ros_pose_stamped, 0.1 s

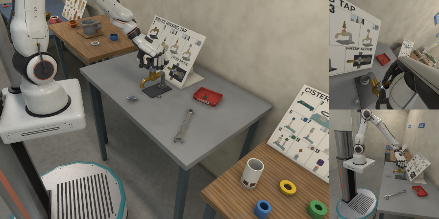R 544 140 975, 2 -2 -100, 85 -52 3, 18, tips 23 35 155, 25 89 157, 9 61 105, -14 57 94, -30 55 84. Base. Camera 223 -875 1570, 28 73 -62, 94 -33 4
pose: {position: {x: 0.5443, y: 0.1397, z: 0.9747}, orientation: {x: 0.871, y: 0.491, z: 0.007, w: 0.013}}
gripper: {position: 0.0185}
thumb: {thumb_x: 0.0234, thumb_y: 0.0352, thumb_z: 0.1547}
index: {index_x: 0.0250, index_y: 0.0885, index_z: 0.1566}
middle: {middle_x: 0.0093, middle_y: 0.0614, middle_z: 0.1049}
ring: {ring_x: -0.0144, ring_y: 0.0573, ring_z: 0.0935}
little: {little_x: -0.0301, little_y: 0.0554, little_z: 0.0842}
base: {forward: 0.0000, left: 0.0000, turn_left: 0.000}

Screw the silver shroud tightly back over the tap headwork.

pose: {position: {x: 0.5428, y: 0.1397, z: 0.9745}, orientation: {x: 0.955, y: 0.297, z: 0.004, w: 0.018}}
gripper: {position: 0.0017}
thumb: {thumb_x: 0.0244, thumb_y: 0.0447, thumb_z: 0.1527}
index: {index_x: 0.0260, index_y: 0.0821, index_z: 0.1538}
middle: {middle_x: 0.0093, middle_y: 0.0604, middle_z: 0.1000}
ring: {ring_x: -0.0144, ring_y: 0.0573, ring_z: 0.0892}
little: {little_x: -0.0292, little_y: 0.0565, little_z: 0.0801}
